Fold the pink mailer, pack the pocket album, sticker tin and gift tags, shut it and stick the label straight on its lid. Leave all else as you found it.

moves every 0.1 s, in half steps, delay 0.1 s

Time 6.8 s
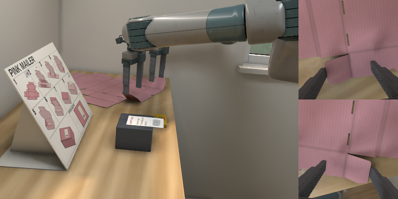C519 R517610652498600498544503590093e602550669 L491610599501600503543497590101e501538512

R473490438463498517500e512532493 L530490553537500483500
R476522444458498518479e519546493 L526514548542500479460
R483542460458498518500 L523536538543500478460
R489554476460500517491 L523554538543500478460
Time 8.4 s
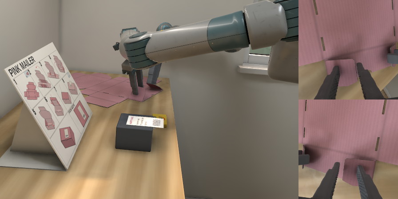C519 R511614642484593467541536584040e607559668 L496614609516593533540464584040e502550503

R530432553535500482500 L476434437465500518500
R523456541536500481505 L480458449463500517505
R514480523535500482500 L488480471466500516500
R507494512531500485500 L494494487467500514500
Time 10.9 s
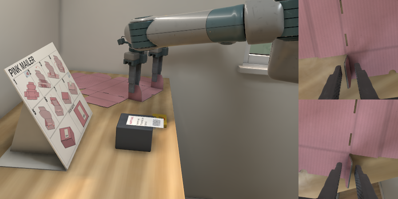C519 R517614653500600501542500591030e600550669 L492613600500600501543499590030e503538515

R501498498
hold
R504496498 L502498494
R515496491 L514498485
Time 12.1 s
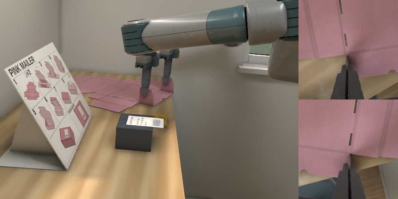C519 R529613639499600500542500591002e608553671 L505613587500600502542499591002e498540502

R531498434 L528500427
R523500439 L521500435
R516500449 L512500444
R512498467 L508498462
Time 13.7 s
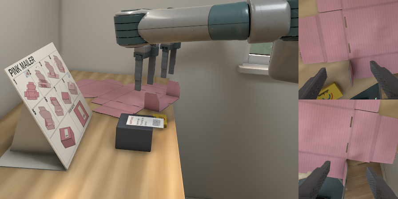C519 R526600631500600500541501591097e602545671 L500600575500600501542499591099e493533489

R389508569 L375508536
R389510569498500503500 L373508535504500500500
R392510568 L376508534504500500500e515494565
R396508566500500504500 L380508535e523492572
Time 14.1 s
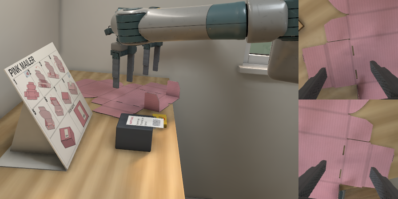C519 R506601643500600497541503591100e591542666 L478601582502600502542497591099e495532496

R402508560500500504500 L386508533503498502500e529490588
R426506545 L417506522
R460502525 L455502511
L486498500502500504500
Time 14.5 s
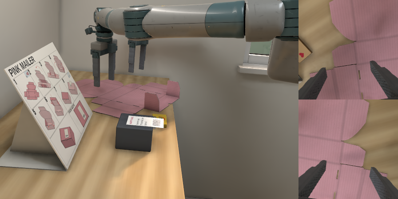C519 R490603653499600495541505591100e578538657 L460603588503600504542496591099e499530509

L499496497
hold
R502500497 L502500497
R501526498 L501528498
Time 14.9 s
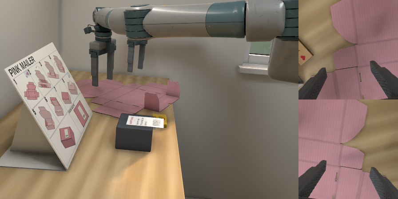C519 R490603654498600496541504591100e577538656 L459603588502600504542495591099e499530510

R503562499500502500500 L503562499
R506584499 L506584499
R506584499 L504584498
R503566499 L504568498
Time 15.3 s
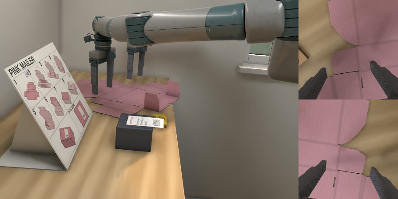C519 R490614654499600496542504591100e577542655 L459613588502600504542495591099e500535511

R501550498 L504550498
R502532497 L502532497
R502520497 L502520497
R500510493 L504512500
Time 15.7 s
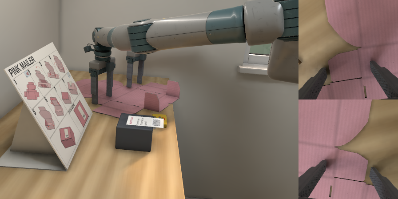C519 R490622654498600496542504591100e577547653 L459622589502600504542495591099e503541513

R497504486 L509504508
R495504482 L510504511
R495502482499500502500 L512502515
R495498485 L510498514
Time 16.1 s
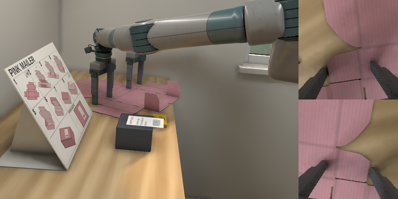C519 R490623653499600498542503591101e576547652 L460623589501600503542497591100e504541515

R497490486 L508490510
R498482489 L506482506
R499472487 L508472505
R496462483 L511462509503502499500
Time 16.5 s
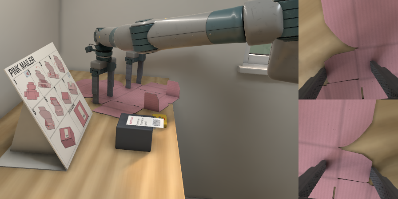C519 R489622652498600497542503590101e576547652 L460622591501600503542497591101e504541516

R495454478 L515454514e501474517
R489448469 L517448525
R484444459497500501489 L522444536504500498489
R478448445490500505500 L526450548512500496500
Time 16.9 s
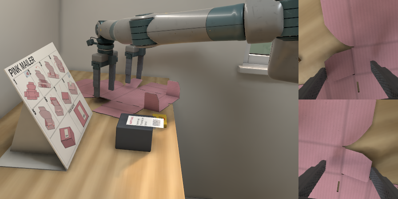C519 R488614650498600498543503590102e575544653 L461614593501600503542497591101e503536517

R475458436476498511469 L533460559524500489474
R475480439467498514500 L529480552531500485500
R480496454464500515480 L522494540535500482480
R487508465465500518500 L518506528537500483500
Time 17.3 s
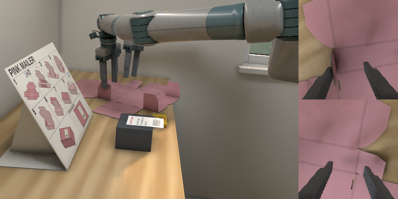C519 R484609641493599485541517589056e574542652 L466609602507599515541483589055e504535518

R491516473465500518490 L515516521539500484490
R494524477470500517500 L512526518532500487500
R494534477479500510490 L511534516523500491490
R493540481487500506500 L510538514513500494500
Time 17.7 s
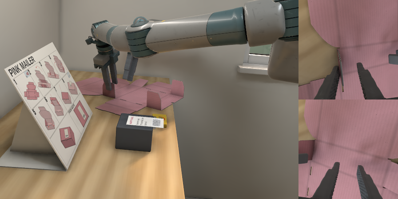C519 R482612636483592466539538584031e578548654 L468612606516592535539462584031e502542510

R496540488 L508540510
R498532492 L505534503
R502522494 L504522500
R500510496 L504510498
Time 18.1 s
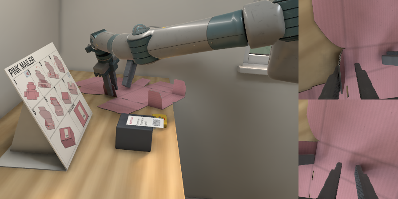C519 R481619634482591462538542582031e578553651 L469619608518591539538457582030e504548511

R502502497502500501505 L504502498500500500505
R507476507508500498500 L499476487493500503500e496476509
R515446524516500494505e493470507 L490444472484500506505e486450503
R522418543524502489500 L479416451475500513500
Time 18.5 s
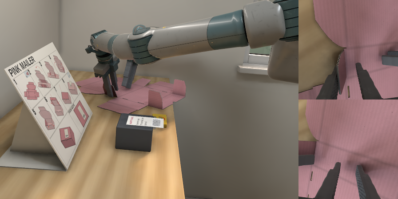C519 R481619635483592464538540583040e578553651 L468618608517591537539460583040e504548511

R531410558531500485520 L476410434470500514520
R548418566535500482500 L480418416466500516500
R564426570537500483500 L487428401463500517500
R587452568530500486500 L504454386470500514500
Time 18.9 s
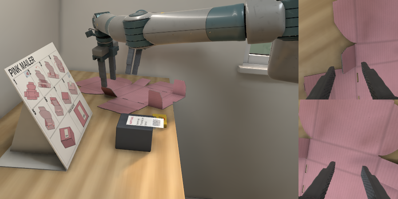C519 R487604646491598482541520589060e578543656 L464604596508598520541479589060e499536508

R605480563520500491500 L518480376478500508500e471480405
R620504558510500492500 L531504367488500504500
R624512556506500494500 L536512366492500502500
R625514554505500496500 L538518367
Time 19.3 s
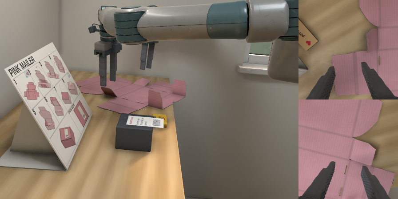C519 R505601657496600494542507590060e591540666 L467600575501600508542493590060e494530492

R622516555504500498500 L537518369494500498500
R593512541502500497500 L527514399
R553506522 L518508443
hold
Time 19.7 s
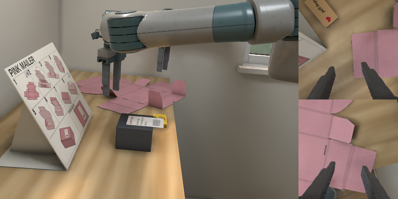C519 R524603666497600497542504590060e610540676 L472603555501600505542495591060e492533470

hold
hold
L502498497
hold
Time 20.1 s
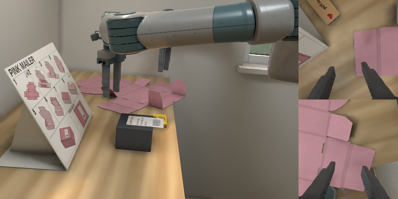C519 R525604666498600496542504590060e611540677 L472604554502600504542495591060e492533468

L503496495
R504494498
L502498497
hold
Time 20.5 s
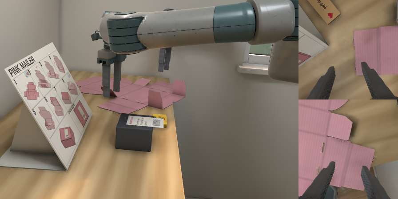C519 R525603666498600496542504590060e611540677 L473603554502600504542495591060e492533468

hold
R519492463502502501490 L543492525499502502490
R538488427503504499500 L584488554496506502500e500494552
R551486402503506499500 L619484577496508502500
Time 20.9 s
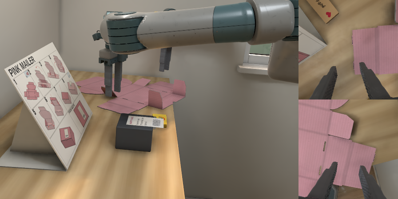C519 R527603663498600497543504590050e612540677 L476603556502600504543496590050e492533468

R554484397502506497500 L626484581496508502500
R554484397502508497500 L626484581497506501500
R552488398 L620488580497506501500
R548502403501506498500 L614500574497506501500
